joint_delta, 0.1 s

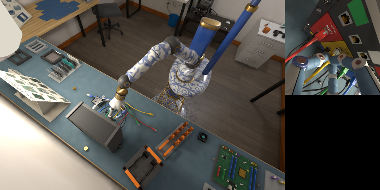R joints 38 44 10 72 20 31 20, 696 -306 182, 61 -4 -79, 31 -91 28, 4, tips 0 -14 146, 2 2 141, -12 7 147. Torso joints 514. Base. Camera 903 -55 953, -49 -18 -85, -44 89 7

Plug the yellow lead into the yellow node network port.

R499503499497500501500496t500508496i499500500m508490494 B500500500
